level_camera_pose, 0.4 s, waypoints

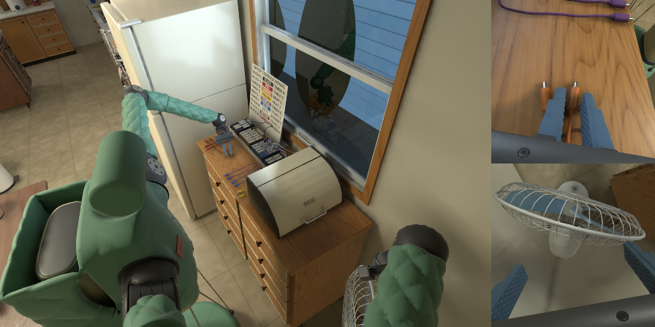R 272 713 282, 0 100 0, -29 0 96, 110. L -205 1124 1296, 21 71 -67, -95 0 -30, 18. Base. Camera 1142, -6 68 73, 100 9 0
R568678320500600500471500596110 L449781574521571433405500470018 B500500500

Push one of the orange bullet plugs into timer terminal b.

L449781574521571433405500470000
